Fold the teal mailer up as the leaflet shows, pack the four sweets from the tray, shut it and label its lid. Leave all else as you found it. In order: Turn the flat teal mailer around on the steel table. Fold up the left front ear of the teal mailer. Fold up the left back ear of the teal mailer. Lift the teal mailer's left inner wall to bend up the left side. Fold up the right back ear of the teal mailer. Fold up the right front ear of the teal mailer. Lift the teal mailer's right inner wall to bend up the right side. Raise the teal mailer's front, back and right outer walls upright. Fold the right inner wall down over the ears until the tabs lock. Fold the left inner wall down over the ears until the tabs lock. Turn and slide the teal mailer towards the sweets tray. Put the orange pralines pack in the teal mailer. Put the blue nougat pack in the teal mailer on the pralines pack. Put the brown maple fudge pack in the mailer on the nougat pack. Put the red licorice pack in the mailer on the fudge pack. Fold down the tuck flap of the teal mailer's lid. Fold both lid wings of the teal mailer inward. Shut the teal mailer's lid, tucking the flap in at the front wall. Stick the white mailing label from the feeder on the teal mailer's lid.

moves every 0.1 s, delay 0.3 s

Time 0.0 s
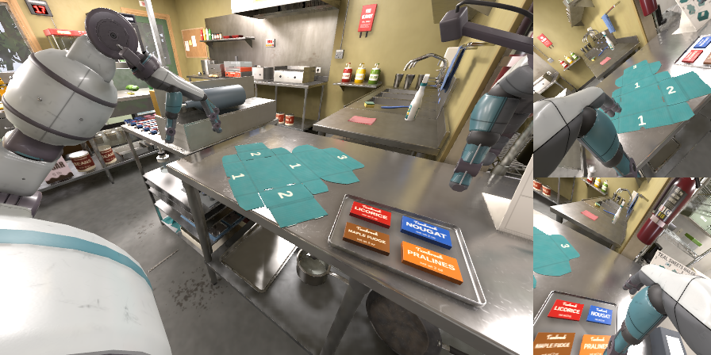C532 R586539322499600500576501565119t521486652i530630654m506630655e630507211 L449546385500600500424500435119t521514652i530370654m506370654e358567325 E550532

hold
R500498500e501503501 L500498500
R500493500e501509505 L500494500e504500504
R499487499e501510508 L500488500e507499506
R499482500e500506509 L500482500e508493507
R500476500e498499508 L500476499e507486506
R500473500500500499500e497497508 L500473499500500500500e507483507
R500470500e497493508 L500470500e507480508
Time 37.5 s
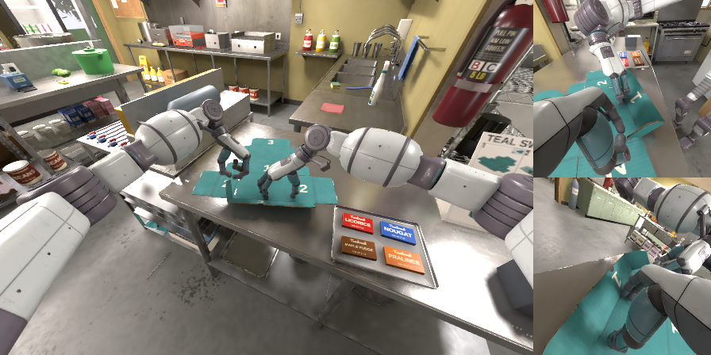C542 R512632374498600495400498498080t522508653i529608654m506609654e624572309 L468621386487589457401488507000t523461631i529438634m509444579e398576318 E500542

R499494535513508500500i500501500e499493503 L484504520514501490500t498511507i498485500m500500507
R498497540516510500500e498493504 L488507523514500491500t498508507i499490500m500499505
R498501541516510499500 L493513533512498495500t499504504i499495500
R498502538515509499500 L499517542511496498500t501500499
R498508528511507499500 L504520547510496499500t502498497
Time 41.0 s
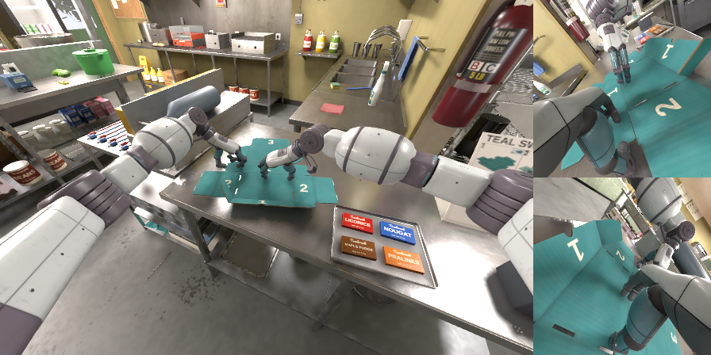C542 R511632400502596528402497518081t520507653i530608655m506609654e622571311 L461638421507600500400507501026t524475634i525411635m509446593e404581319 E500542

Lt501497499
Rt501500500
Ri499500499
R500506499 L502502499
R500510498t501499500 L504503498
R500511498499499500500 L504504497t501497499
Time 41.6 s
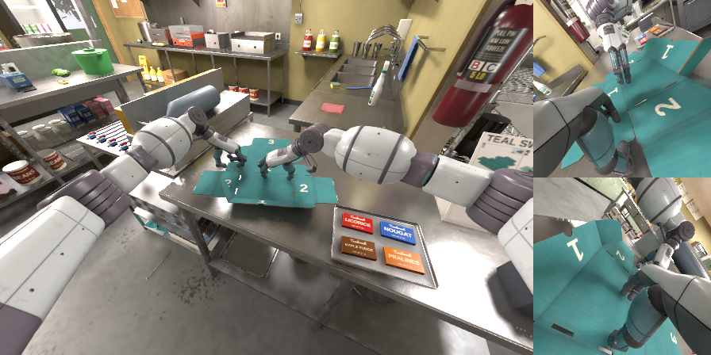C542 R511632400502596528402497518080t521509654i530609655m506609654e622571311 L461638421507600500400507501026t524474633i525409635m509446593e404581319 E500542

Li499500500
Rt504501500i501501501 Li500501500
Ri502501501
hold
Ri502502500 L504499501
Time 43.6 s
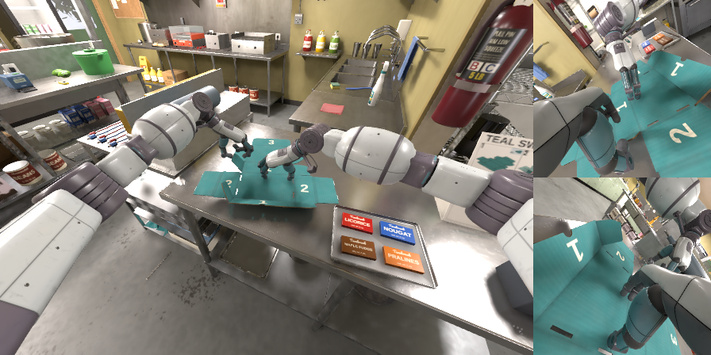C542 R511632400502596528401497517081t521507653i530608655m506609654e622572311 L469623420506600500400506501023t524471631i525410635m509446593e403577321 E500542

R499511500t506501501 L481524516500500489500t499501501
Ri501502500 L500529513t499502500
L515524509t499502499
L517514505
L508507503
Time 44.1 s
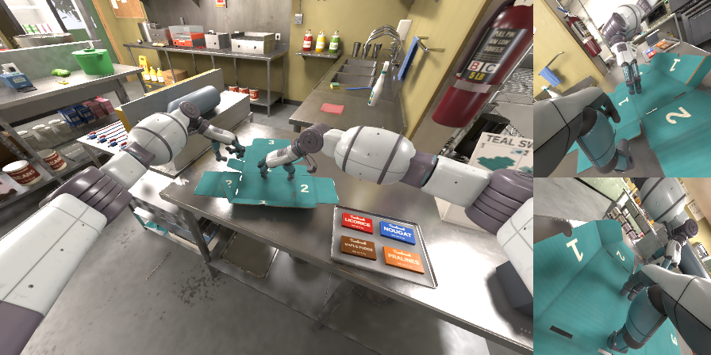C542 R511632400502596528401498517082t521506654i531610654m506609654e622571311 L461630424522597500403522501023t525471634i525410635m509446593e405580320 E500542

Rt505501500
Ri500501500
L500502501
hold
hold
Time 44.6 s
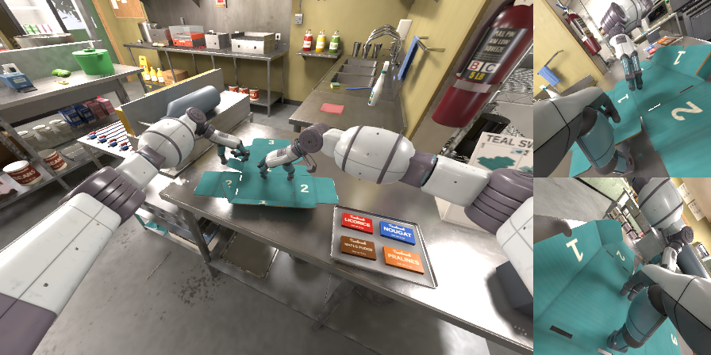C542 R511632400503596528401498517082t521507654i531610654m506609654e621571312 L466635426522598500402522501024t524473633i525410635m509446593e411581322 E500542

Rt506502499 L500502501
hold
Ri500501501
Rt506503501
hold
L501500501499500501500t500498500i501503500
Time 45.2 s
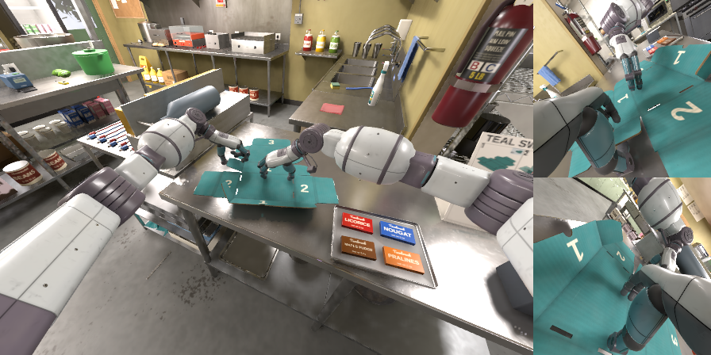C542 R511633400502596528401497516083t521506652i530610654m506609654e621572311 L466635426522598500402522501024t524473633i525410635m509446593e411582322 E500542

L507494501500500503500t500495500i501505500
L513489502500500505500i501505500
L515486502500500507500t500501500i500505500
Rt506504501 L517487501500500508500i500505500
L519490501500500510500i501505500
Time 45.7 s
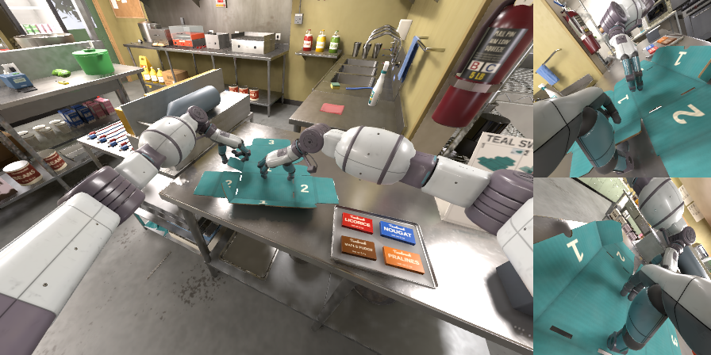C542 R511632400502596528401497516083t521506653i530609655m506609654e621572311 L468633425519598500402519501020t524470633i526414635m509446593e411581322 E500542

Ri501501499 L520494500500500513500i501505500e509485508
L521497500500500515500i501505500e512483509
L521501500500500516500i500505500
L521505499500500517500i500505500
L520508499500500517500i501505500
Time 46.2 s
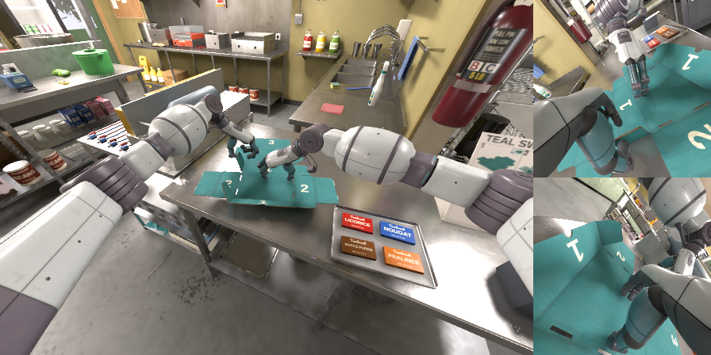C542 R511632400502596528401497516082t521506653i530609655m506609654e621572311 L476628425501600500400501501019t524473633i527422635m509446593e414576325 E500542

L520510500500500516500i501505500
L516511501500500512500i501505500
Rt506504500i500500501 L504504502i500505500
Ri500500501 L492498504500500499500t500499500i500501500
L485495505500500495500t500494498i500504497m500500498
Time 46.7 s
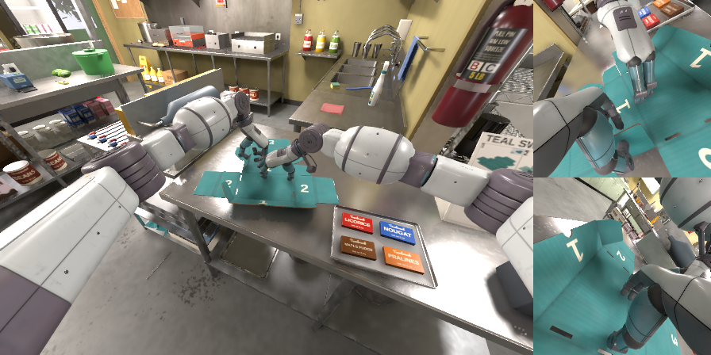C542 R511633400503596528401498517082t521506653i530610654m506609654e621571312 L485631424473596500404473501015t524473633i528430635m509446593e425569330 E500542

L485497504500500495500t501487497i502509494m500501496
L486497504500500495500t501482494i503514491
L486496505500500495500m500500496
L486497505500500495500t501485495i502512495m500500496
Ri501500500 L486498504500500495500t501484495i502513495m500500496
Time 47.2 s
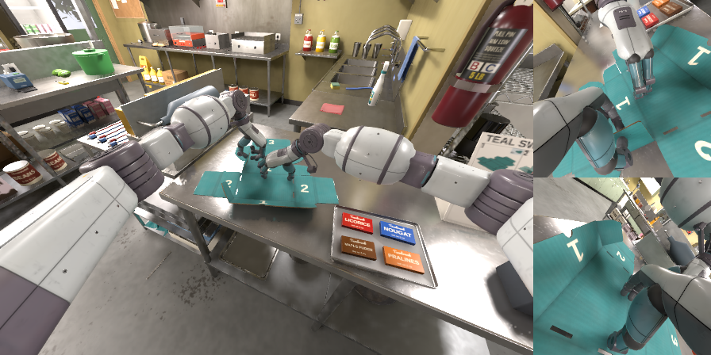C542 R511632400502596528401497516082t521506653i530609655m506609654e621572311 L481629425475597500403475501001t525464631i529438631m509446590e424569330 E500542

Rt506504501i501499500 L484499504499500495500t501483494i502513494m500500496
L485501504499500496500t502482492i503514492m500500496e491499498
L491503503i503514491m500500496e494498499
L495503503500500499500t502481490m500500496
hold
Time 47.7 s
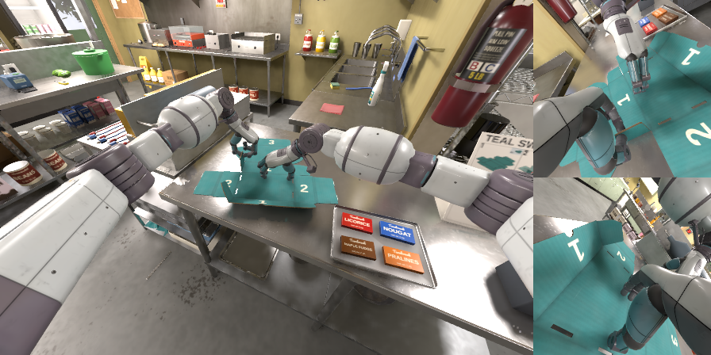C542 R511633400502596528401498517082t521507653i529610655m506609654e621572312 L475626427484599500401484501000t525461634i529441633m509446584e418570328 E500542

Ri501498500 L497502502502500501500m500499498
L497499498509500501500
L497496493516500501500
L496494489519500500500
R501511500 L497493489520500499500
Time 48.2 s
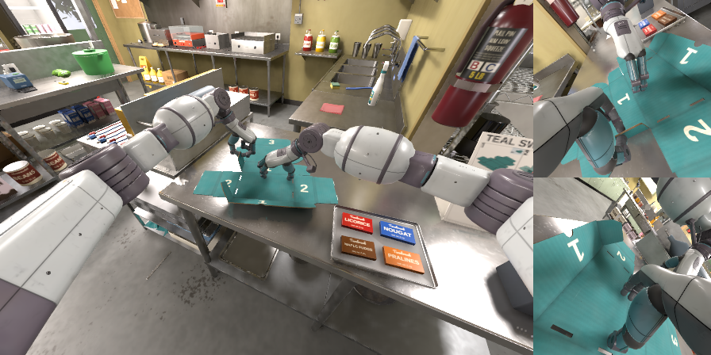C542 R511632400503596528401498517082t522507653i530610654m506609654e621571312 L473626426486599503401486501000t524462634i529441633m509445579e415569327 E500542

Rt505501500i500496500 L498493489520500499500
R502511501 L499492488520500500500
L498493488520500500500e463506475
R502511501t504499501i500496501 L498495487520500499500e466507474
Rt504498501i500496501 L498496487520500499500e469509474
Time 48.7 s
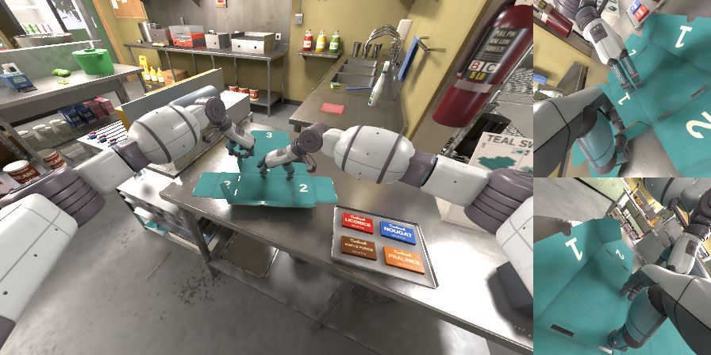C542 R511632400502596528401498517080t522510653i530610654m506609654e621571312 L473623422486592536401487496000t524461634i529441633m509445579e393576316 E500542

L498498485519500500500e472511474
R503512501t503497500 L498500481515500500500e475510476
R503512502i499497500 L498501478511500500500
Rt503496499 L498504476506500500500
Rt503497500i499499500 L498508477503500500500
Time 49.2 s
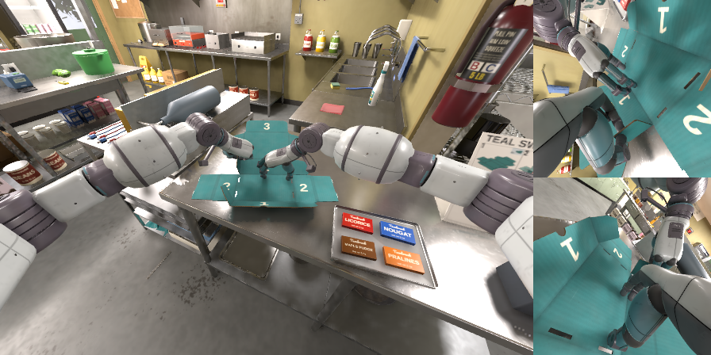C542 R510632400502596528401498516079t522509654i531608655m506609654e621571312 L472620415486576564401489492000t524460634i529441633m509445579e377581303 E500542

R502511502t503497500 L498513478
Rt503498500m500501500 L498519479
Ri500501500 L499525480
R501511504t502501500i499502500 L499526483
Ri499503500 L500522489
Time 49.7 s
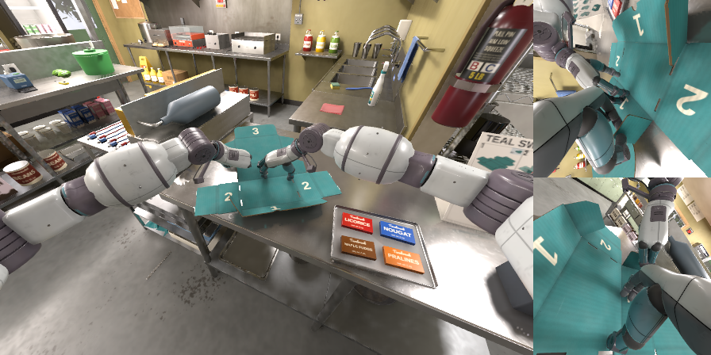C542 R511632401502596528401497516082t522505653i530606655m507608654e621572312 L471621404487570570401490491000t524460633i529441633m509445579e368584294 E500542

Rt503502500
Rt503503500i498504500
Rt502503501i498504500
R501511504i498505500 L500510499498499501500t503486493i503514489m500499499
Rt502504501i498505500 L500505503493496499500t503490495i503510492
L500502508488493498500t503493497i502508494
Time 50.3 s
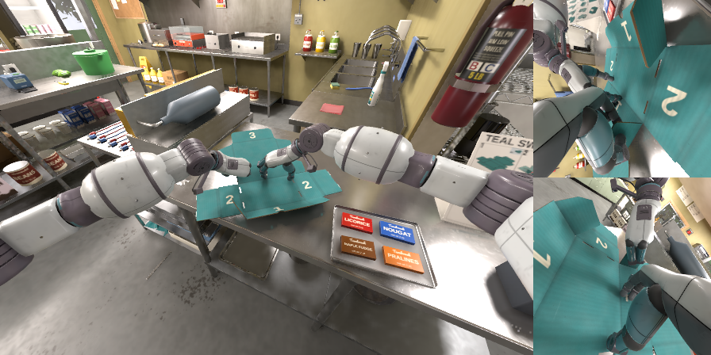C542 R511632401501596527401497516083t522504653i531606655m506610654e621572312 L470626400487570570401491490000t523460633i528439635m509445579e366587290 E500542

Ri498504500 L500501512485491498500t502495498i501506496
Rt502504500 L499500512484491499500t501497499i501504497
Rt502504500 L499500512484491499500t501498499i501503497
Rt501504501 L499500512485491498500i501503498
Rt501504501i501501500 L499500512485491498500t500498499i501502498m500500501
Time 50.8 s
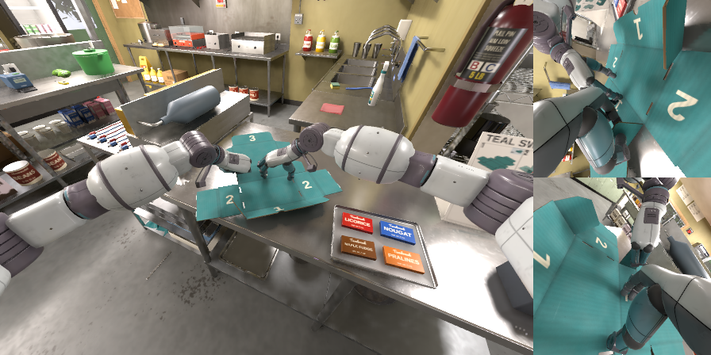C542 R511632401502596527401497516084t522505653i529610655m506610654e621572312 L470626401483579558402491483000t524460633i528440635m509444578e370586294 E500542

R500510500 L499500512485491498500t499499499m500501502e517491518
R500507498500499502500i502500500 L499501513485491498500i500502499m500501503e518491518
R500504497500498504500t501503500 L499501511486492498500m500501503e517493515
R501501497501498510500i502498500 L499501506
R502499498501499514500t502502500i501498500 L500500504i500502499m500500502
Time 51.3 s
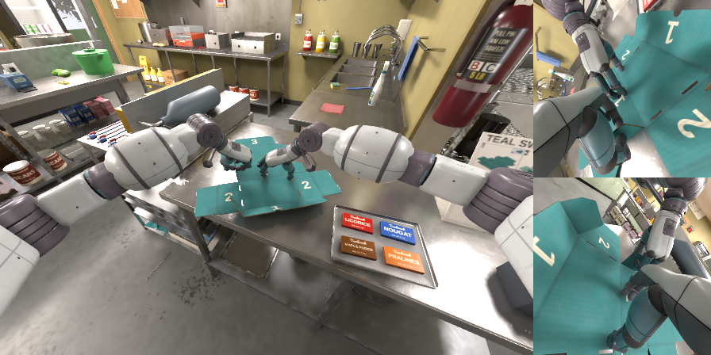C542 R511632401503596527402498517083t522507654i528612654m506610654e621571312 L469627405479593532405489470000t525460633i529439634m509444579e378583303 E500542

R503501498i500498500 L501501505500502501500m500500502
R501503499501499505500 L502500511500506501500
Rt503500500 L503501518500509500500
L505503522499511500500t499497499m500500501
Rt503498500 L507503524500513500500i500501499
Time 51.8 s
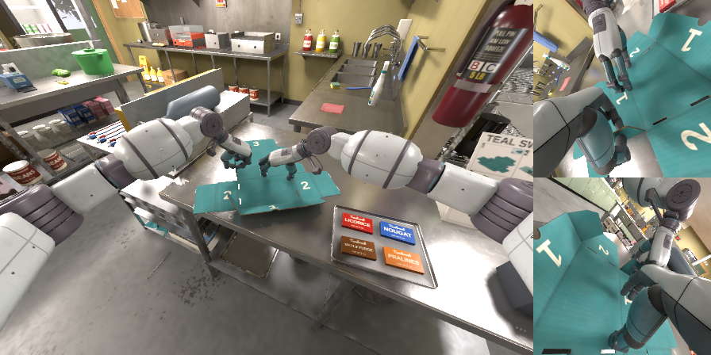C542 R511631400491595528402486516080t520509653i530610654m506610654e624575308 L469627408479596519407486466000t524461633i528439635m509445583e383581308 E500542

L509502524500513500500t500497499m500500501
Rt503496500 L508502520500511500500
L506501515500508501500
Rt504496500 L503501508
Rt504495500 Lm500500501
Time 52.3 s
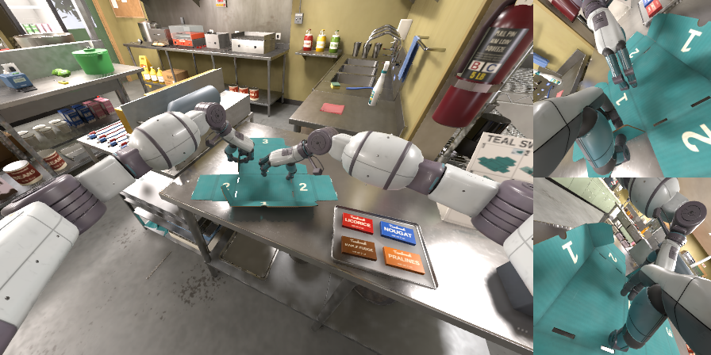C542 R511631400490595529402485515079t521510653i530609654m506610654e625575307 L472628419483596522402486486000t523460633i528439635m509445584e394580315 E500542

hold
Rt504495500
hold
Rt505495500
L500500500
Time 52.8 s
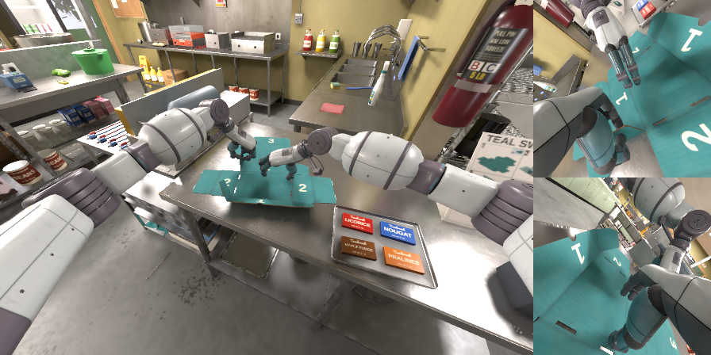C542 R511631400490595529402485515081t521509653i530609654m506610654e625575307 L474628423484596523401486493000t524460633i528438635m509445585e399579318 E500542

Rt505494500
hold
R501505499499501501500 L500500500
hold
R501505499 Lt500498499
R500505502499500496500t505494500 Lt500499500i500501500
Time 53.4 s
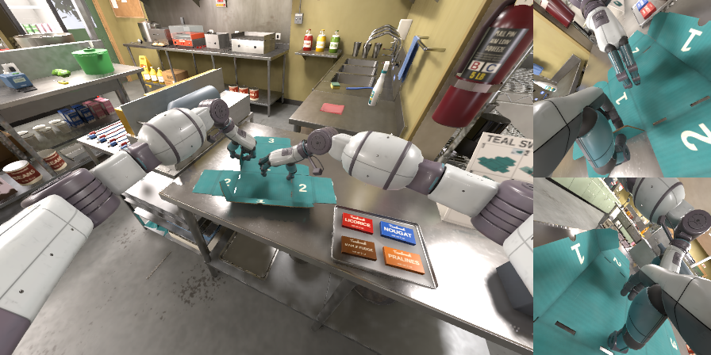C542 R511631400490595529402485515082t521508653i530609654m506610654e625575307 L474628423484596524401486492000t524460633i528438635m509445585e399579318 E500542

R499505506498501489500t505494501 Lt500501500i500499500
R498510506498501489500 L500501504498501500500
R499516504499501495500e492497507 L500503509495502499500i500499500
R501515501t497503500 L501504512494502500500t500501500i500499501
Rt497505499 L503504512493503500500t500502500i499498501
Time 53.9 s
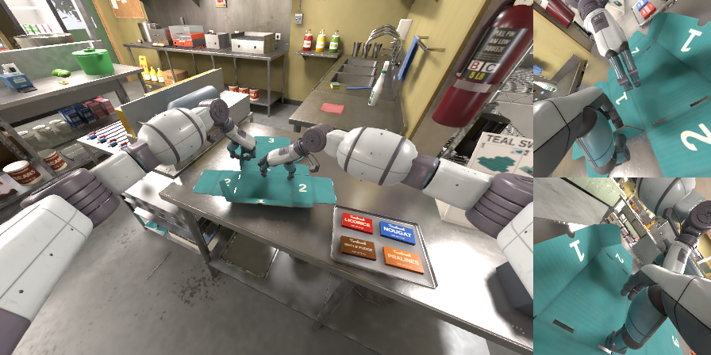C542 R511632402499596528401495516086t525503654i530609654m506610654e622573310 L474628423484596523401486493000t523461633i528438635m509445585e399579318 E500542

Rt497506499 L502505514493503500500t500506500i499494500m500500501
Ri502499501 L501505514494502500500t501507501i499489500m500500503
Rt498506500 L501504510496501501500t501504500i499489500
R500513502t498506501i502498501 L501502505498501501500t501500500m500500503
Rt498507501i503498501 Lm500500505
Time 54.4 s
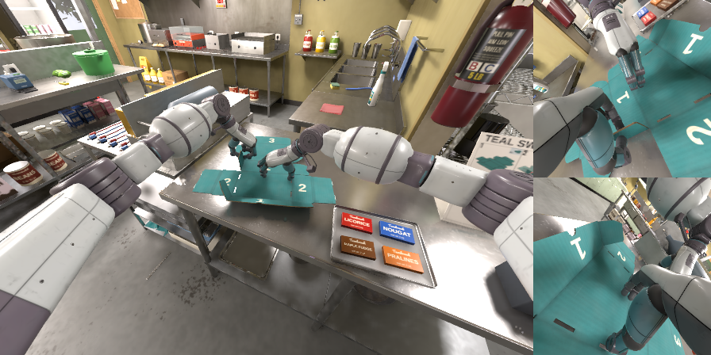C542 R511633402500596528402496517087t522503653i528611654m506610654e620572312 L474629429486598513401486499006t524466633i528433635m509445586e410576324 E500542

Rt498507501i503497501 Lt500498500
Rt498508500
Rt498509500
Ri503497500 L500502503t500499500
Rt498510500 L499503504
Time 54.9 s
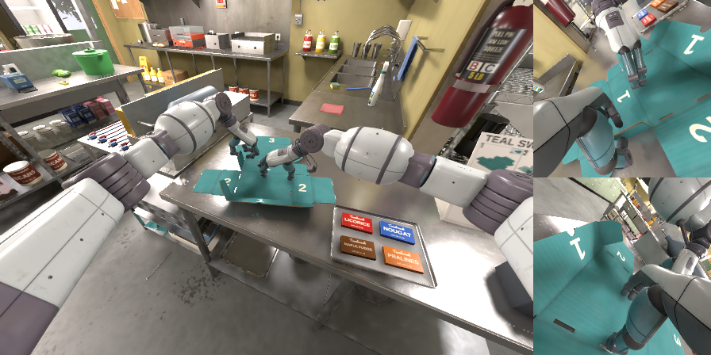C542 R511633402500596528402495517086t522504653i529610655m506610654e621572312 L474629430486598511401486500011t524467634i527424635m509446592e415574326 E500542

Ri503496500
Rt498511501
Ri503495501 L500501503
Rt498512501
Rt498512500i503494501 Lt500497500i500502500
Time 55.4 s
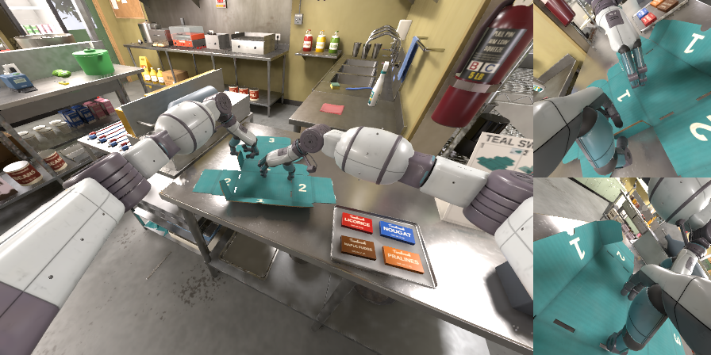C542 R511633402500596528402495518086t521504653i530611654m506610654e621572312 L474629430486598511401485500011t524466634i527424635m509445593e415574326 E500542

Rt498513500 Lt499494500i500505500
Lt499499499
Ri502493501 Lt500501499i501505500
Rt498514500 Li500505500
Ri502492501 Li501505500
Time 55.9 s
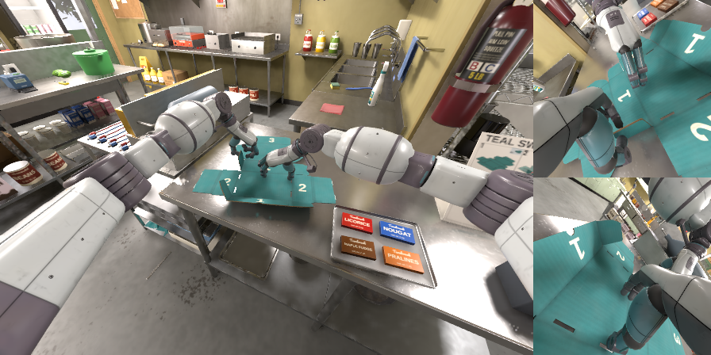C542 R511633402500596528402495518085t522504653i530611654m506610654e621572312 L474629430486598511401485500006t524463634i527427636m509445593e415574327 E500542

Lt500499500i500501500
Rt498515499 Lt501493498i501504497m500500498
Ri502491500 Lt501487496i502510494m500501496
Rt498516499 Lt502482492i503515490
Li502512493m500500496
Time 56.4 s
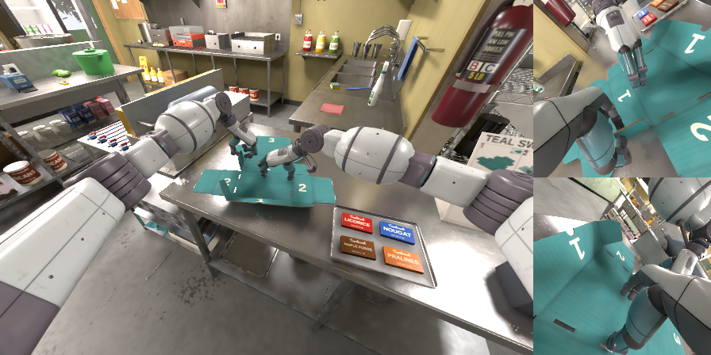C542 R511633402500596528402495518085t521505653i530611655m506610654e621572312 L474629430486598511401485500004t524464633i528433635m509445593e415574327 E500542

Rt499516500i502489500 Lt502485493i503514492m500500496
Rt500516500 Lt501485494m500500496
Ri502488501 Li503515491m500500496
Rt501516501i502487501 Lt502485493m500500496
Ri502486501 L499499501m500500496
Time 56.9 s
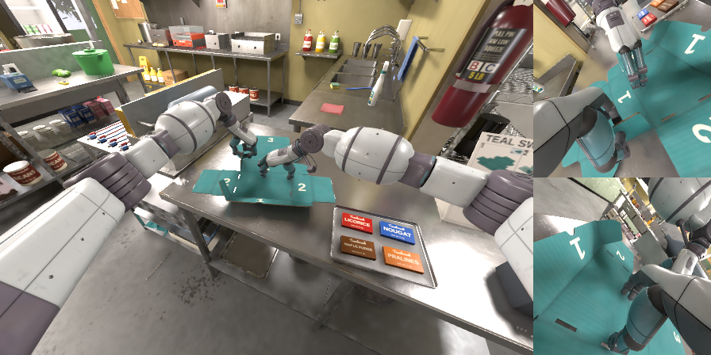C542 R511633402500596528402495518085t520506653i530612654m506610654e621572312 L474629430486598511401486500000t525456631i528437633m509446586e415574326 E500542

Ri502485501 L500497499501501500500
Rt502515500i502485501 L500495498504501500500m500499497e484500495
Ri502485501 L499495497508500500500e474503491
Ri502484500 L498494496510500500500
L499494495511500499500
